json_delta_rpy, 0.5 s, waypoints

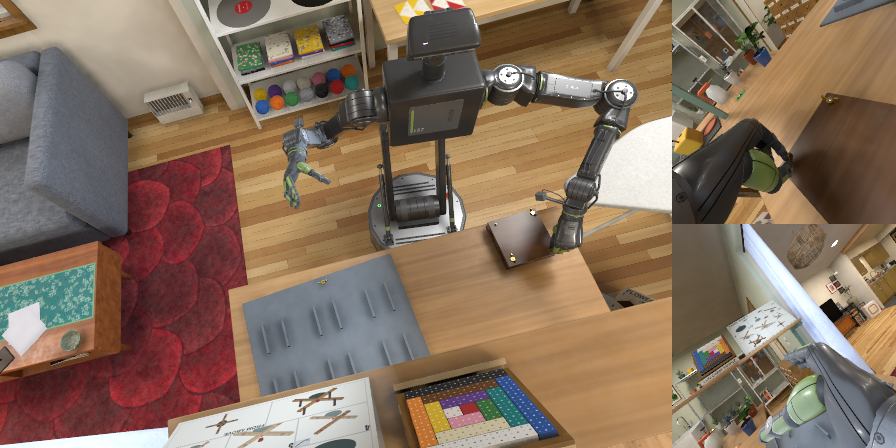R 316 -398 1211, 79 61 -8, 60 -73 32, 96, tips 15 -12 123, 21 106 124, 4 106 125, -13 107 122, -28 104 102. L 481 333 913, 1 1 -100, -96 27 0, 0, tips 16 -41 121, 16 -57 124, 6 -44 68, -10 -40 61, -21 -40 55. Base. Camera 893 -238 2226, -41 -9 -91, 9 99 -14

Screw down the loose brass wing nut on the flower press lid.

{"right": {"position": {"x": -0.3, "y": 0.0, "z": 0.2}}, "left": {"position": {"x": 0.5, "y": 1.1, "z": -1.5}, "rotation": {"roll": 0.0, "pitch": 0.2, "yaw": -37.7}, "grip": 0.01, "thumb": {"thumb_x": -0.9, "thumb_y": 6.2, "thumb_z": 2.0}, "index": {"index_x": 0.0, "index_y": 0.0, "index_z": 0.5}, "middle": {"middle_x": 0.0, "middle_y": 0.0, "middle_z": -3.0}, "ring": {"ring_x": 0.1, "ring_y": -1.6, "ring_z": -2.2}, "little": {"little_x": -0.4, "little_y": -0.7, "little_z": -1.4}}, "base": {"forward": -0.2, "left": 0.1, "turn_left": 0.0}}
